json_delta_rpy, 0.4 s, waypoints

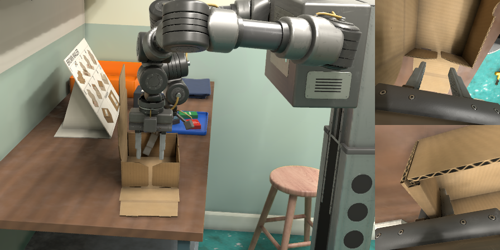R 499 -87 26, 39 -1 -92, 4 100 0, 14. L 495 153 105, 1 -1 -100, -100 7 -1, 49. Base. Camera 522 1539 653, -8 -94 -32, -100 8 4

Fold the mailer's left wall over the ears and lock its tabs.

{"right": {"position": {"x": 4.9, "y": -2.4, "z": -12.7}, "rotation": {"roll": -0.3, "pitch": -2.4, "yaw": -0.1}}, "left": {"position": {"x": 4.5, "y": 28.6, "z": 7.5}, "rotation": {"roll": -2.2, "pitch": -0.7, "yaw": -18.0}, "grip": 0.00}, "base": {"forward": 0.2, "left": 0.0, "turn_left": 0.0}}
